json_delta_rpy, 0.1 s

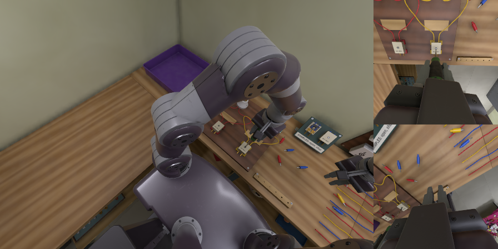R 426 -255 172, 0 0 -100, -45 -89 0, 14. L 379 33 175, 0 0 -100, -17 -98 0, 31. Base. Camera -12 46 749, 34 34 -88, 71 -70 0

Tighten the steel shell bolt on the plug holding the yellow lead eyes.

{"left": {"position": {"x": 0.3, "y": -0.7, "z": 0.4}, "rotation": {"roll": -0.1, "pitch": 0.1, "yaw": 12.6}, "grip": 0.22}}
